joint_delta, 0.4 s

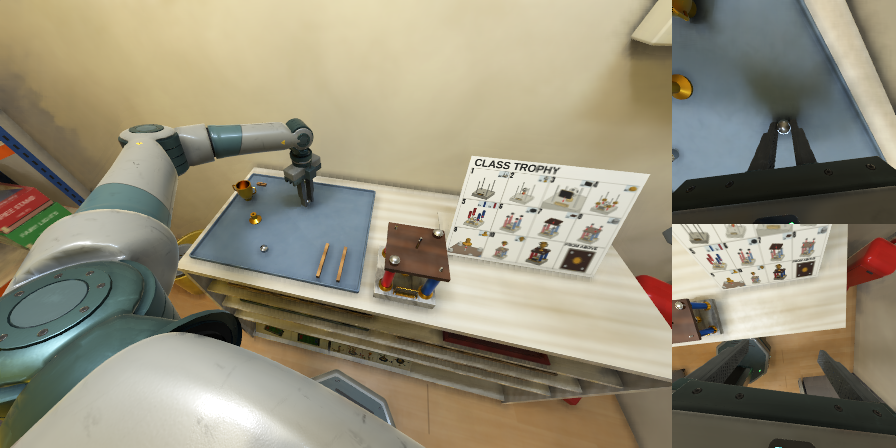R joints 119 59 -95 106 -70 105 -132, 527 -371 355, 0 0 -100, 0 -100 0, 128. L joints 78 57 -88 91 -97 81 -66, 622 421 30, 0 0 -100, 98 -18 0, 23. Torso joints 684. Head 28 49. Camera 125 37 606, 58 31 -75, 47 -88 0

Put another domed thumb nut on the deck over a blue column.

L534481524614510565856477
